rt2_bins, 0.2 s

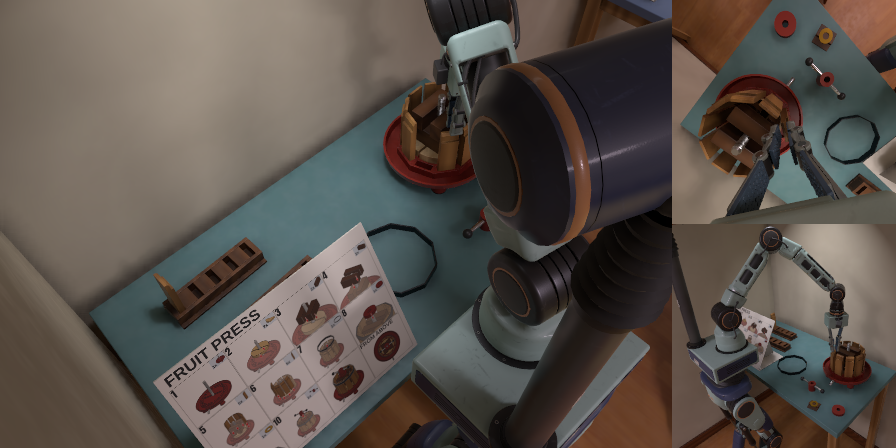R 425 -289 977, 0 -1 -100, -85 53 -1, 13. Base. Camera -132 437 1919, 47 -33 -82, -65 -75 -7

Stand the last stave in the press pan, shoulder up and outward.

0 134 152 146 128 128 179 231 128 128 128
